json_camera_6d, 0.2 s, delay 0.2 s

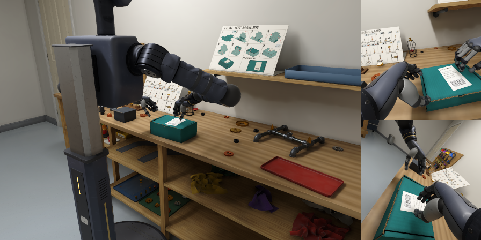R -11 -22 1485, -18 83 52, -63 -51 59, 25, tips 15 26 125, 21 67 125, 4 66 125, -13 68 122, -27 69 109. L -168 -50 1557, 56 82 15, -47 46 -76, 62, tips 15 -8 124, 21 -85 126, 4 -86 125, -13 -86 122, -27 -87 109. Base. Camera 1381, -1 -94 -33
{"right": {"position": [-0.011, -0.022, 1.485], "rotation": [-0.753, 0.221, -0.619, -0.631, -0.507, 0.587], "gripper": 0.025, "thumb": [0.015, 0.026, 0.125], "index": [0.021, 0.067, 0.125], "middle": [0.004, 0.066, 0.125], "ring": [-0.013, 0.068, 0.122], "little": [-0.027, 0.069, 0.109]}, "left": {"position": [-0.168, -0.050, 1.557], "rotation": [0.687, -0.353, -0.635, -0.466, 0.456, -0.758], "gripper": 0.062, "thumb": [0.015, -0.008, 0.124], "index": [0.021, -0.085, 0.126], "middle": [0.004, -0.086, 0.125], "ring": [-0.013, -0.086, 0.122], "little": [-0.027, -0.087, 0.109]}, "base": [0.000, 0.000, 0.000]}

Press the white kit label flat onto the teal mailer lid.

{"right": {"position": [-0.017, -0.013, 1.463], "rotation": [-0.719, 0.239, -0.653, -0.642, -0.589, 0.491], "gripper": 0.025, "thumb": [0.015, 0.027, 0.124], "index": [0.021, 0.067, 0.125], "middle": [0.004, 0.066, 0.125], "ring": [-0.013, 0.067, 0.122], "little": [-0.027, 0.069, 0.109]}, "left": {"position": [-0.155, -0.045, 1.579], "rotation": [0.634, -0.494, -0.595, -0.540, 0.268, -0.798], "gripper": 0.062, "thumb": [0.015, -0.009, 0.124], "index": [0.021, -0.086, 0.126], "middle": [0.004, -0.086, 0.125], "ring": [-0.013, -0.085, 0.122], "little": [-0.027, -0.087, 0.109]}, "base": [0.000, 0.000, 0.000]}
